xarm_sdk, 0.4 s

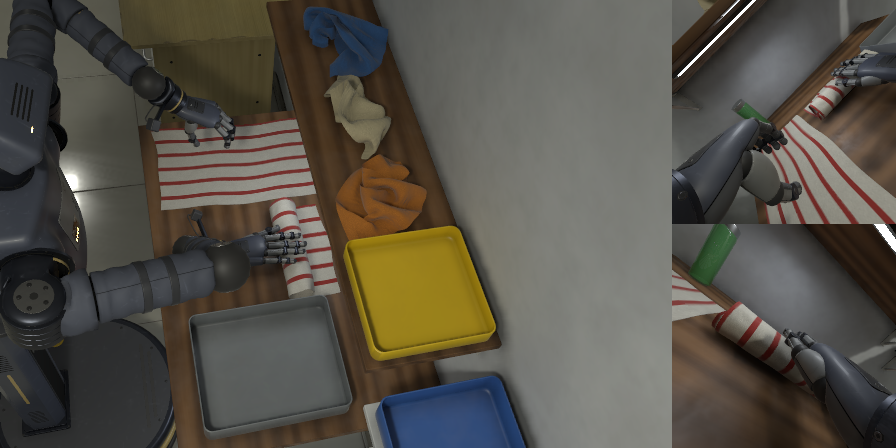R 527 35 872, 52 0 -86, 86 0 52, 28, tips 55 104 74, 27 144 97, 5 150 106, -18 145 97, -40 123 85. L 428 300 1012, 17 -4 -98, -95 25 -17, 59, tips 15 -10 124, 21 -84 125, 4 -84 125, -13 -85 121, -27 -87 110. Base. Camera 297 -816 2424, 23 50 -84, 97 -23 12
right.set_servo_cartesian([526.5, 35.1, 872.4, 148.9, 0.1, 89.8])
right.set_gripper_position(248)
right.move_thumb(55.5, 103.7, 74.3)
right.move_index(27.0, 143.5, 96.9)
right.move_middle(4.5, 149.9, 106.4)
right.move_ring(-17.9, 144.7, 97.1)
right.move_little(-40.2, 122.5, 85.0)
left.set_servo_cartesian([428.4, 300.0, 1012.4, -170.0, 0.3, -104.5])
left.set_gripper_position(525)
left.move_thumb(14.6, -10.0, 124.2)
left.move_index(21.1, -84.2, 125.3)
left.move_middle(4.0, -84.5, 125.4)
left.move_ring(-13.0, -85.1, 121.4)
left.move_little(-27.5, -86.9, 109.6)
base.move(0.0, 0.0, 0.0)

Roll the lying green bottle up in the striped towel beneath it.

right.set_servo_cartesian([527.4, 35.8, 865.3, 148.9, 0.1, 89.8])
right.set_gripper_position(246)
right.move_thumb(55.5, 103.6, 74.3)
right.move_index(27.2, 143.4, 96.7)
right.move_middle(4.5, 153.1, 102.2)
right.move_ring(-18.0, 144.7, 97.0)
right.move_little(-40.3, 122.5, 84.9)
left.set_servo_cartesian([428.4, 300.0, 1012.4, -170.0, 0.3, -104.6])
left.move_thumb(14.7, -9.8, 124.2)
left.move_index(21.1, -84.6, 125.3)
left.move_middle(4.1, -84.7, 125.4)
left.move_ring(-12.9, -85.3, 121.4)
left.move_little(-27.5, -86.8, 109.6)
